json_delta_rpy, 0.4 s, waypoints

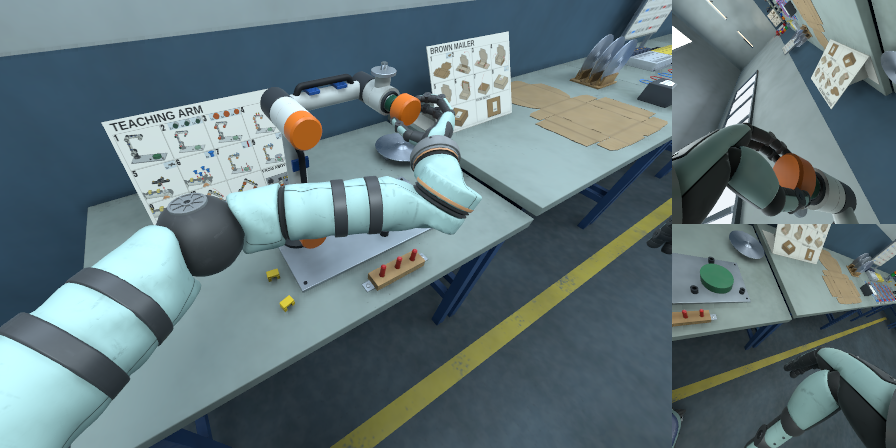R 337 -348 326, -28 19 -94, 78 -53 -34, 81, tips 13 -10 103, 18 89 104, 3 90 105. L 634 -126 343, 86 51 0, -48 81 -33, 39, tips 13 -12 104, 19 -64 105, 4 -65 105. Base. Head 0 36. Camera 174 -2 552, 69 0 -72, 0 -100 0

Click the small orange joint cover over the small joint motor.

{"right": {"position": {"x": -0.5, "y": -0.7, "z": 0.2}, "rotation": {"roll": 0.1, "pitch": -0.1, "yaw": 0.0}, "thumb": {"thumb_x": -0.1, "thumb_y": 0.1, "thumb_z": 0.0}, "index": {"index_x": 0.0, "index_y": -0.1, "index_z": 0.0}}, "left": {"position": {"x": 2.0, "y": 1.0, "z": 0.7}, "rotation": {"roll": -0.1, "pitch": 0.2, "yaw": -0.2}, "grip": 0.31, "thumb": {"thumb_x": 4.0, "thumb_y": -27.0, "thumb_z": -7.0}, "index": {"index_x": -3.0, "index_y": 17.0, "index_z": -4.0}, "middle": {"middle_x": 0.0, "middle_y": 11.0, "middle_z": -3.0}}, "base": {"forward": 0.1, "left": 0.0, "turn_left": 0.0}}
